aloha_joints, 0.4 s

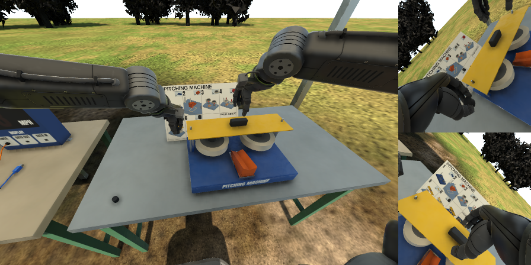R joints 138 53 -118 115 90 -69 56, 504 -201 309, 0 0 -100, 100 7 0, 47, tips 13 9 105, 17 69 106, 3 69 105, -11 69 102, -23 71 92. L joints 127 29 -113 113 85 -55 63, 493 18 251, 0 0 -100, -91 42 0, 12, tips 13 -25 105, 20 -50 106, 5 -50 105, -8 -34 48, -18 -34 43. Torso joints 644. Base. Camera 137 -12 542, 74 -10 -66, -13 -99 0
[2.216, 0.510, -1.966, 1.966, 1.489, -0.959, 1.102, 0.15, 0.013, -0.025, 0.105, 0.020, -0.050, 0.106, 0.005, -0.050, 0.105, -0.008, -0.034, 0.048, -0.018, -0.034, 0.043, 2.412, 0.931, -2.051, 1.999, 1.565, -1.198, 0.980, 0.58, 0.013, 0.009, 0.105, 0.017, 0.069, 0.106, 0.003, 0.069, 0.105, -0.011, 0.069, 0.102, -0.023, 0.071, 0.092, 0.644, 0.000, 0.000, 0.000]

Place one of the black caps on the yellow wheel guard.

[2.155, 0.317, -1.925, 1.630, 1.610, -0.964, 0.928, 0.01, 0.015, -0.040, 0.100, 0.018, -0.040, 0.102, 0.005, -0.044, 0.102, -0.009, -0.035, 0.047, -0.018, -0.035, 0.043, 2.413, 0.931, -2.051, 1.997, 1.567, -1.199, 0.979, 0.58, 0.013, 0.009, 0.105, 0.017, 0.069, 0.106, 0.003, 0.069, 0.105, -0.010, 0.070, 0.102, -0.023, 0.070, 0.091, 0.644, 0.000, 0.000, 0.000]
